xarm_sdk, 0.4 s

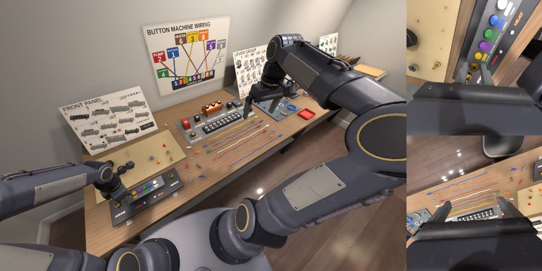R 381 -367 355, 0 0 -100, 0 100 0, 110. L 333 237 83, 0 0 -100, -86 -51 0, 28. Base. Camera 46 -25 704, 62 -20 -75, -31 -95 0
right.set_servo_cartesian([380.6, -366.5, 355.2, 179.9, -0.1, 180.0])
right.set_gripper_position(850)
left.set_servo_cartesian([333.1, 236.7, 83.4, 179.8, 0.0, -59.6])
left.set_gripper_position(219)
base.move(0.0, 0.0, 0.0)

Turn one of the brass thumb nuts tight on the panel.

right.set_servo_cartesian([380.5, -366.5, 355.2, 179.9, -0.1, 180.0])
left.set_servo_cartesian([333.6, 236.3, 83.7, 179.8, 0.1, -33.6])
base.move(-0.1, -0.2, 0.0)
